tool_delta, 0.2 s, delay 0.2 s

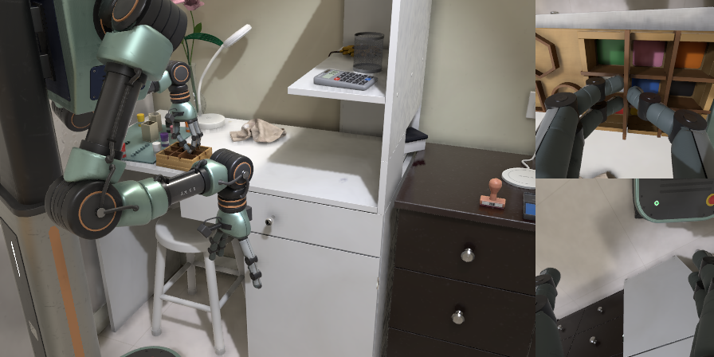R -84 699 1028, 0 100 0, -64 0 77, 126, tips 0 -75 146, 12 74 147, -12 74 147. L -257 656 1618, 10 99 -6, -88 12 46, 1, tips 0 10 145, 12 -8 146, -12 -7 147. Base. Camera 1462, -1 43 90, 100 2 0

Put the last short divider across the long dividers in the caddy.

R500500500 L500500500500500500512t500505500i500495500m500492500 B500500500
